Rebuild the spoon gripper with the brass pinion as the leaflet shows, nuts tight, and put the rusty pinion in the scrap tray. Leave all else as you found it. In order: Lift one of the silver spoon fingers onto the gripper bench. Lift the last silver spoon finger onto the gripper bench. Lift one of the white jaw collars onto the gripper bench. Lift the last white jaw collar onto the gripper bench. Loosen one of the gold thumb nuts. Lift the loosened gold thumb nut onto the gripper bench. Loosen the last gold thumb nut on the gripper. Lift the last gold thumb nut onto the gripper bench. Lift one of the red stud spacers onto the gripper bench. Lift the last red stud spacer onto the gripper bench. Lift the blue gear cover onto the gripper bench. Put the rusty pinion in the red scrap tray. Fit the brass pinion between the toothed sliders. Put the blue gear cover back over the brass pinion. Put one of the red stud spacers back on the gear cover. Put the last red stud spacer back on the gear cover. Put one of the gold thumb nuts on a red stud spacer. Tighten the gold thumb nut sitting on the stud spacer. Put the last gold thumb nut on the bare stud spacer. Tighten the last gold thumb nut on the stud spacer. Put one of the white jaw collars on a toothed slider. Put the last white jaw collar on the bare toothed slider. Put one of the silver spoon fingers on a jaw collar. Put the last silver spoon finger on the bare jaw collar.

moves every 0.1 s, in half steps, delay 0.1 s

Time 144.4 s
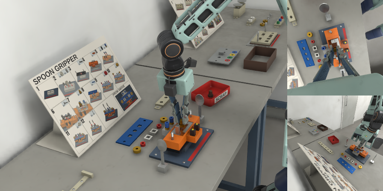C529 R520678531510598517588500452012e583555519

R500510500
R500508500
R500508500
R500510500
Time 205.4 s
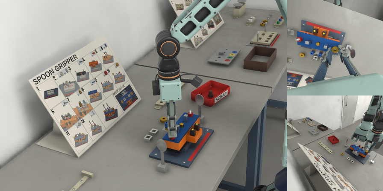C529 R511677515500600500483500401025e582555516

R500500500500604500500
R501500502500604500500
R501500502500604500500
R501500502500606500500
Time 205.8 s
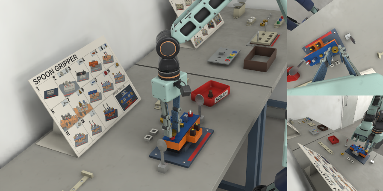C529 R511677515500600500418500442025e582555513

R500500500500604500500
R500500500500604500500
R501500502500604500500
R501500502500606500500
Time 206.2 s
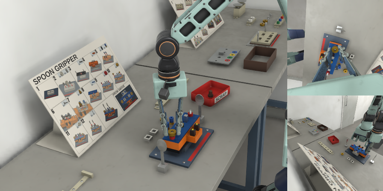C529 R511677515500600500401500516025e582555510

R501500502500604500500
R501500502500604500500
R501500502500598500500
R501500502500562500500
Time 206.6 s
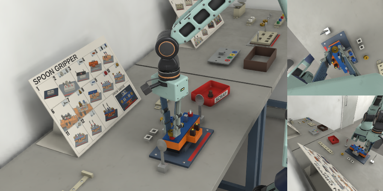C529 R511677515500600500434500575025e582555507

hold
hold
hold
R501500502500500500510
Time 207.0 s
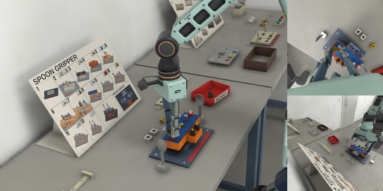C529 R511677515500600500457500590025e582555506

R501500502500500500507
hold
hold
R499500498500476500500
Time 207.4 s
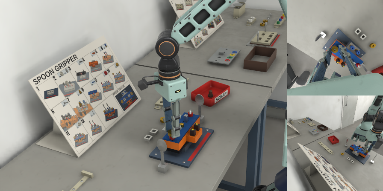C529 R512677515500600500457500590032e582555506

R499500498500434500500
R498500501500406500500
R500500500500396500500
R500500500500396500500
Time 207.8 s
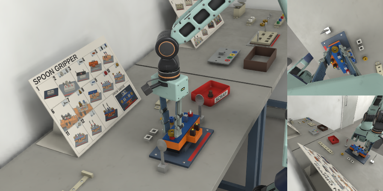C529 R511677515500600500413500549032e582555509

R500500500500396500500
R500500500500396500500
R499500498500394500500
R500500500500396500500
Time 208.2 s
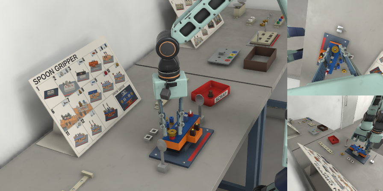C529 R511677515500600500404500473032e582555512

R500500500500396500500
R500500500500396500500
R500500500500396500500
R500500500499398498500
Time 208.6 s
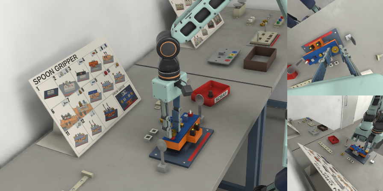C529 R511677515500600500450500413032e582555515

R500500500499394498500
R500500500500396500500
R500500500500394500500
R500500500500396500500
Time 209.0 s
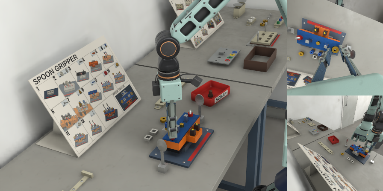C529 R511677515500600500527500404032e582555518

R500500500500396500500
R502500499500396500500
R500500500500396500500
R500500500500394500500
